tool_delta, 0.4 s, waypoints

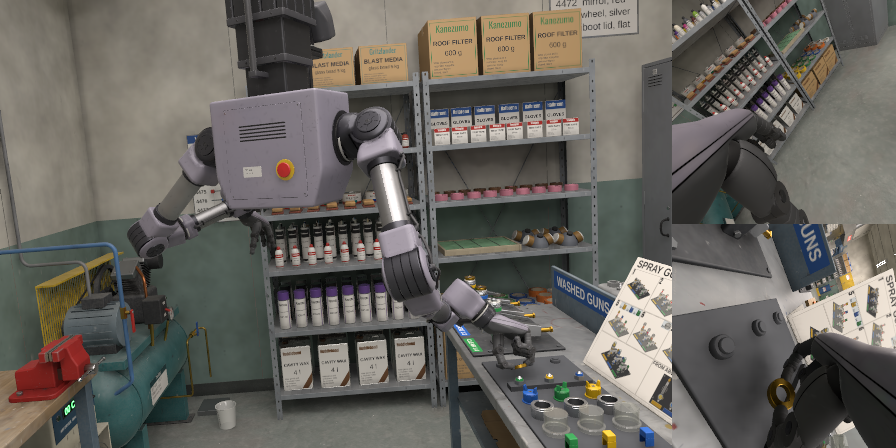R 405 549 1259, 14 88 -44, 97 -4 24, 16, tips 15 25 108, 23 67 110, 5 45 63, -12 43 56, -28 40 51. L -277 300 1836, 0 100 0, -43 0 -90, 96, tips 15 12 123, 26 -105 124, 5 -106 125, -16 -106 122, -40 -102 103. Base. Camera 583, -1 13 99, 100 8 0

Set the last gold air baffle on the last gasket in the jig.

R500500495495467498485t501504499i500496498m500500500r500500500l500499501 L500500500500500500500 B500500500
